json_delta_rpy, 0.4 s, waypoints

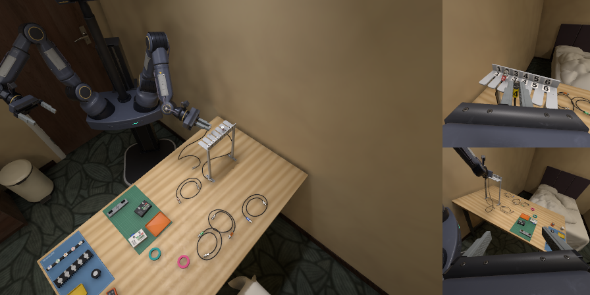R 341 -282 450, 51 74 -43, 86 -42 29, 110. L 480 486 341, 50 81 -30, 84 -54 -6, 12. Base. Camera 1300 386 1271, -58 12 -80, 21 98 -1

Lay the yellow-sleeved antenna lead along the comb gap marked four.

{"right": {"position": {"x": -0.2, "y": -0.1, "z": 0.0}}, "left": {"position": {"x": 17.0, "y": 15.2, "z": -4.3}, "rotation": {"roll": -0.1, "pitch": 0.0, "yaw": 0.1}, "grip": 0.00}, "base": {"forward": -0.2, "left": -0.1, "turn_left": 0.0}}
